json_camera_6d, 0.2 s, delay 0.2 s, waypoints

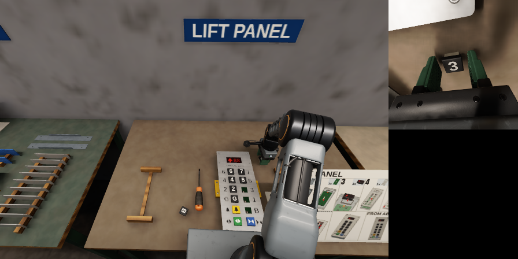R 352 147 879, 1 69 72, 1 -72 69, 46. Base. Camera 758, 0 -70 -72
{"arm": {"position": [0.352, 0.147, 0.879], "rotation": [-1.000, 0.001, 0.009, 0.005, -0.720, 0.694], "gripper": 0.046}, "base": [0.000, 0.000, 0.000]}

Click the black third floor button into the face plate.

{"arm": {"position": [0.352, 0.147, 0.878], "rotation": [-1.000, 0.001, 0.009, 0.006, -0.720, 0.693], "gripper": 0.006}, "base": [0.000, 0.000, -0.001]}
